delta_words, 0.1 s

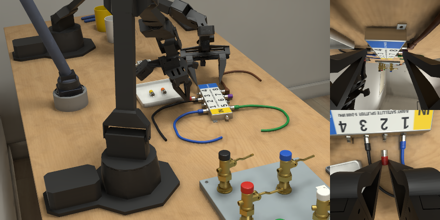R 20 690 1393, 22 97 4, 16 0 -99, 10. L 92 691 1500, 5 64 -77, 100 1 7, 66. Camera 731, -2 46 89, 100 5 0

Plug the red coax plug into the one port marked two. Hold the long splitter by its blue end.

R tipaway 0 close 5 L down 2 tipaway 0 close 1
